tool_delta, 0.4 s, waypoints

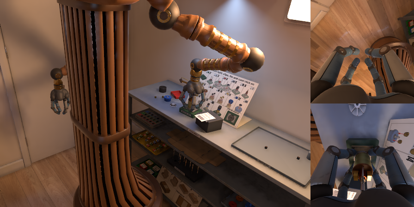R 278 735 1430, 0 100 0, 100 0 -1, 56, tips 0 -38 178, 38 0 179, 0 38 179, -38 0 179. L -628 888 1548, 0 100 0, 63 0 77, 30, tips 0 25 179, 24 0 179, 0 -25 179, -25 0 179. Base. Camera 1589, 2 45 89, 100 -5 0

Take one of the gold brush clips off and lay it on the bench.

R500501501500500500449t500524489i465500482m500467483r533500483 L500500500500500500501t500500501i500500500m500500500r500500500 B500500500
